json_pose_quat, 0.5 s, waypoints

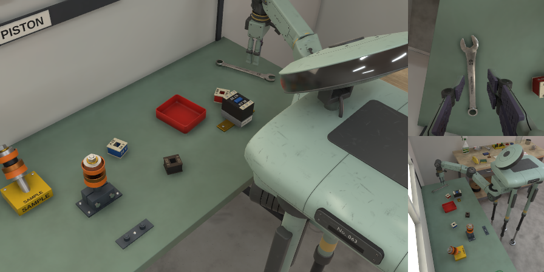R 683 -460 87, -1 1 -100, -34 94 1, 42. Base. Camera -133 660 978, 50 -53 -69, -70 -71 4
{"arm": {"position": [0.683, -0.460, 0.087], "rotation": [0.002, 0.170, -0.985, -0.005], "gripper": 0.042}, "base": [0.000, 0.000, 0.000]}

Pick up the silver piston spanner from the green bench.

{"arm": {"position": [0.686, -0.471, 0.061], "rotation": [0.002, 0.171, -0.985, -0.003]}}
